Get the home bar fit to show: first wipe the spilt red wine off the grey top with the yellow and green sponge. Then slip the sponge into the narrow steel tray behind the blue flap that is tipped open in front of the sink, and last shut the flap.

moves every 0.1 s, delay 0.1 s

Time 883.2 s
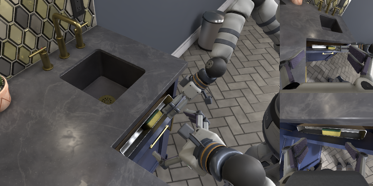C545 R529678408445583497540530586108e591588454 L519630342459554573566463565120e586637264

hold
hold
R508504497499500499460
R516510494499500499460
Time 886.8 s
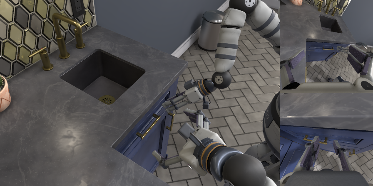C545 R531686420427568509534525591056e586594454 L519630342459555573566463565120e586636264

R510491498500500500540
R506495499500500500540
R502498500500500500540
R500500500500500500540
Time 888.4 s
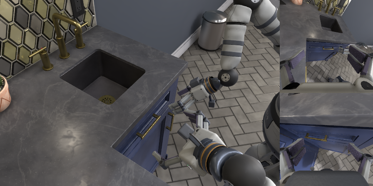C545 R534684419427567509534525591120e588591454 L519630342459555573566463565120e586636264

hold
hold
hold
hold
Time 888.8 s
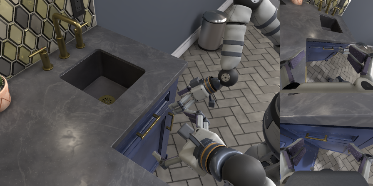C545 R534684419427567509534525591120e588591454 L519630342459555573566463565120e586636264

hold
hold
hold
hold
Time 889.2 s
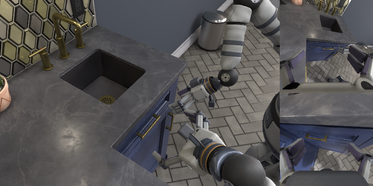C545 R534684419427567509534525591120e588591454 L519630342459555573566463565120e586636264

done
